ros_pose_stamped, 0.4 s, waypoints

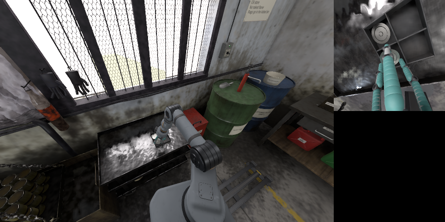R 640 84 644, 17 26 -95, 48 -87 -15, 65. Base. Head -14 42. Camera 21 148 1590, 72 -18 -67, -24 -97 0
pose: {position: {x: 0.6397, y: 0.0835, z: 0.6442}, orientation: {x: -0.959, y: -0.235, z: -0.115, w: 0.106}}
gripper: {position: 0.0648}
base: {forward: 0.0000, left: 0.0000, turn_left: 0.000}
head: {pan: -0.244, tilt: 0.735}

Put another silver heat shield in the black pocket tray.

pose: {position: {x: 0.6397, y: 0.0835, z: 0.6404}, orientation: {x: -0.959, y: -0.235, z: -0.116, w: 0.106}}
gripper: {position: 0.0564}
base: {forward: 0.0002, left: -0.0001, turn_left: 0.000}
